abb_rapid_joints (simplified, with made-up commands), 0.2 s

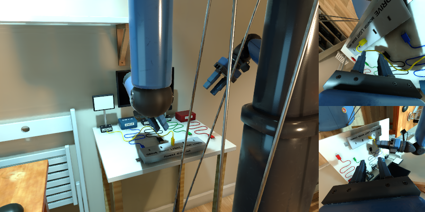R joints 13 -26 137 41 -102 4, 304 -119 1011, 20 61 -76, 0 78 63, 36. L joints -8 -8 99 28 -94 -43, 357 72 853, -12 -46 -88, 76 53 -38, 36. Torso joints 781. Base. Camera -389 386 1225, 87 -36 -33, -38 -93 0
T_ROB_R: MoveAbsJ [12.6,-26.1,137.1,41.2,-102.4,3.8], v10, fine, tool0;
T_ROB_R: g_MoveTo 35.7;
T_ROB_L: MoveAbsJ [-7.8,-7.6,98.7,28.3,-94.3,-42.6], v10, fine, tool0;
T_ROB_L: g_MoveTo 35.7;
Set_torso [780.6];
Set_base [0.0,0.0,0.0];

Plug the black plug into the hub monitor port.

T_ROB_R: MoveAbsJ [12.7,-26.1,137.0,41.2,-102.5,3.8], v10, fine, tool0;
T_ROB_L: MoveAbsJ [-14.7,0.0,92.2,21.2,-99.3,-20.9], v200, fine, tool0;
Set_base [0.1,0.1,0.0];
